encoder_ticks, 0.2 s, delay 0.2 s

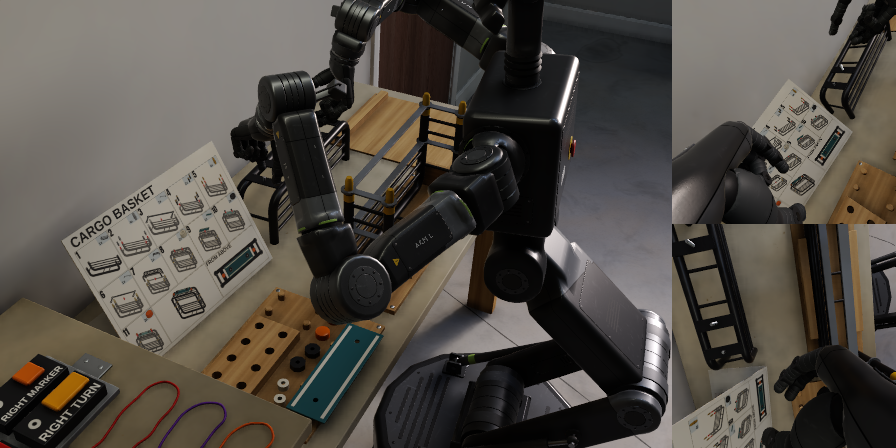R joints 113 23 -83 110 -86 89 54, 444 4 352, 69 43 -58, -46 -36 -81, 36, tips 15 21 125, 24 72 126, 6 72 125, -10 40 66, -21 39 60. L joints 73 67 -23 114 97 -100 7, 395 306 402, 0 0 -100, -79 61 0, 22, tips 15 -21 125, 15 -72 126, 7 -44 74, -10 -40 66, -22 -39 60. Torso joints 243. Base. Camera -117 1383 1180, 27 -75 -60, -94 -34 0
3334,2307,1099,3305,1074,3058,2668,36,15,21,125,24,72,126,6,72,125,-10,40,66,-21,39,60,2879,2805,1792,3347,3155,911,2131,22,15,-21,125,15,-72,126,7,-44,74,-10,-40,66,-22,-39,60,243,0,0,2048

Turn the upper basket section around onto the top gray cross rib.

3297,2383,1118,3252,1113,3076,2331,36,15,21,125,24,72,126,6,72,125,-10,40,65,-21,39,59,2918,2708,1716,3370,3049,912,2249,22,15,-21,125,15,-72,126,6,-44,74,-10,-41,66,-21,-40,59,243,0,0,2048
